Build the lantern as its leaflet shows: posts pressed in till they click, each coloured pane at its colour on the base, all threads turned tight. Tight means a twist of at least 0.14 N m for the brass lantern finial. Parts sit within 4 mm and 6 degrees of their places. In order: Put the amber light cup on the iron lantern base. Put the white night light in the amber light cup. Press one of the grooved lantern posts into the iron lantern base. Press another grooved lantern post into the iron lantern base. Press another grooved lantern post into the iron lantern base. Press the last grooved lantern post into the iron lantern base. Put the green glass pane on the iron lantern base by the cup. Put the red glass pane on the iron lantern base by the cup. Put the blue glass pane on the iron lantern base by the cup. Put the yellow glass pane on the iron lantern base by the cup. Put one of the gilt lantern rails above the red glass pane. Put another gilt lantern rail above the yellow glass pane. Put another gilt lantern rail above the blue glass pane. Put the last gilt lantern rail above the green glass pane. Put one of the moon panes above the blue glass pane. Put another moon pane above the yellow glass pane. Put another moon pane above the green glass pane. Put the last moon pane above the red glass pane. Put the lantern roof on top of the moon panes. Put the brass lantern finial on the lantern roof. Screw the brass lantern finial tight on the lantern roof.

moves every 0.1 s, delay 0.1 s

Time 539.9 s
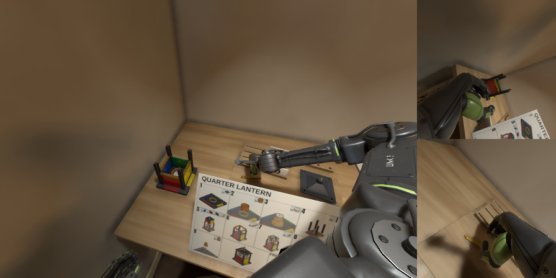C542 R555660364500600500509500600008t518531607i518563608m507543574r490541566l479539559e606564311 L452635274563491577573474437026t515473624i521433625m504433626r488432622l473430609e460614153

R499498499500501500500
hold
hold
hold
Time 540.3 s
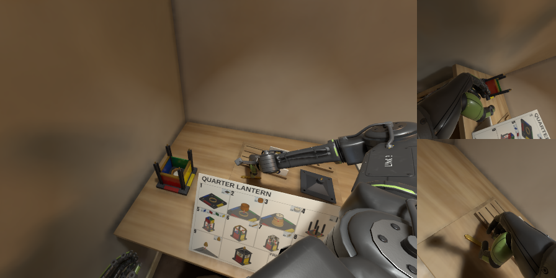C542 R555660364500600500510500599008t518531607i518563608m507543574r490541566l479539559e606565311 L452636274563491577573474437026t515473624i521433625m504433626r488432622l473430609e460614153

hold
R498499501
hold
R498500500
hold
R499499500
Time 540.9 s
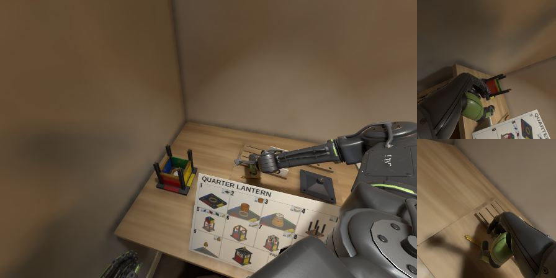C542 R555661364500600500510500600008t518531607i518563608m507543574r490541566l479539559e606565311 L452636274563491577573474437026t515473624i521433625m504433626r488432622l473430609e460614153

hold
R499503499
R498511497500499499500
R498518497e494512504
